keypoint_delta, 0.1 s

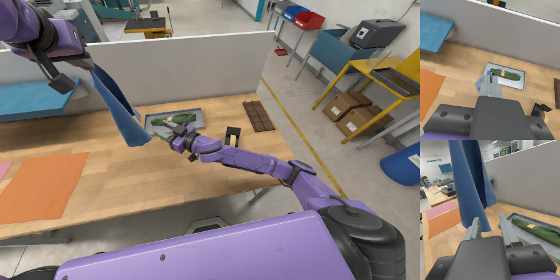R -177 399 331, -86 9 49, 50 1 87, 40. L -313 178 363, -19 71 68, 96 0 26, 3. Base. Head -10 55. Camera 623, 0 82 57, 100 0 0

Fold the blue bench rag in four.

R500500500 L500500500505499501496499499 B500500500
